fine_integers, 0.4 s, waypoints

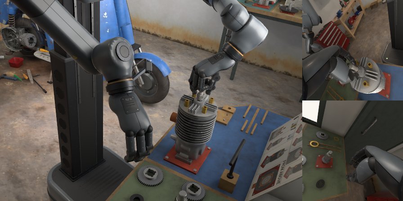R 557 -339 262, -1 0 -100, 94 -34 -1, 28, tips 17 24 124, 26 69 125, 6 69 125, -15 69 121. L 529 -14 274, 0 2 -100, 54 84 1, 14, tips 17 -25 124, 25 -67 125, 6 -44 74, -13 -40 66. Base. Camera 911 -750 755, -52 66 -55, 75 66 9
55713,-33886,26187,-25656,-17955,122,2817,1682,2436,12380,2552,6905,12506,560,6899,12471,-1453,6871,12078,52865,-1423,27413,-8881,-30072,-252,1366,1692,-2521,12368,2531,-6691,12520,560,-4381,7449,-1309,-3996,6637,0,0,0

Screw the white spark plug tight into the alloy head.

55675,-33814,26273,-25670,-17961,125,2800,1673,2446,12380,2522,6895,12430,560,6892,12474,-1466,6886,12083,52885,-1079,27797,5418,-30914,-142,1341,1684,-2538,12368,2548,-6674,12522,560,-4387,7414,-1335,-3995,6582,-11,1,2
